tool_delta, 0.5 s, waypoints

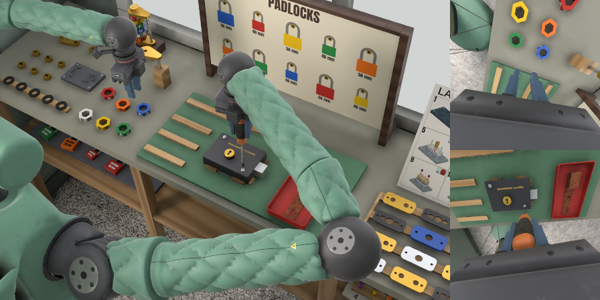R -28 1150 1030, 1 100 0, 91 -1 -41, 29. L -336 1208 1257, 0 100 0, 41 0 91, 24. Camera 1361, -5 76 64, 100 6 0

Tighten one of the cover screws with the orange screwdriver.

R499499507500500472472 L500500500
